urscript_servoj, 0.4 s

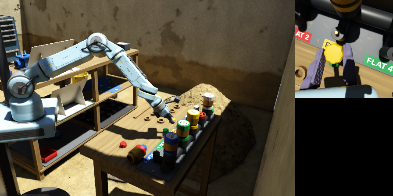R joints -1 60 -38 83 -76 -31 -70, 741 -244 95, 62 -18 -76, -27 -96 1, 30. Torso joints 583. Base. Camera 341 -1201 674, 25 88 -41, 97 -26 3
servoj([-0.0177, 1.0483, -0.6624, 1.4533, -1.3282, -0.5336, -1.2271])
rq_move(147)
set_torso([0.583])
set_base([0.000, 0.000, 0.0000])

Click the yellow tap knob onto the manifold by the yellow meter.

servoj([-0.0258, 1.0784, -0.6744, 1.3952, -1.3981, -0.5039, -1.1107])
rq_move(175)
